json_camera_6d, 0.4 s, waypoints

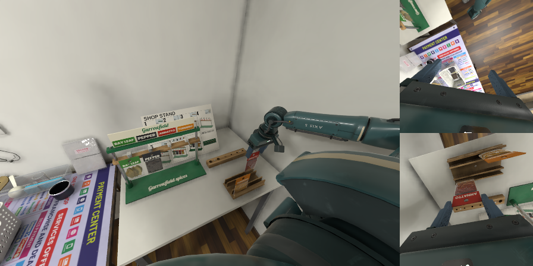R 254 92 615, -7 71 70, -91 24 -33, 68. L -437 52 16, 0 82 57, -21 56 -80, 110. Base. Head -35 35. Camera 604, 0 -81 -58
{"right": {"position": [0.254, 0.092, 0.615], "rotation": [0.399, 0.661, -0.635, -0.915, 0.236, -0.328], "gripper": 0.068}, "left": {"position": [-0.437, 0.052, 0.016], "rotation": [0.978, 0.121, -0.170, -0.209, 0.562, -0.801], "gripper": 0.110}, "base": [0.000, 0.000, 0.000], "head": [-0.607, 0.619]}

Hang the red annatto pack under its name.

{"right": {"position": [0.187, 0.055, 0.567], "rotation": [0.399, 0.660, -0.636, -0.915, 0.236, -0.328], "gripper": 0.066}, "left": {"position": [-0.437, 0.052, 0.016], "rotation": [0.978, 0.121, -0.170, -0.209, 0.562, -0.801], "gripper": 0.110}, "base": [0.000, 0.000, 0.000], "head": [-0.604, 0.618]}
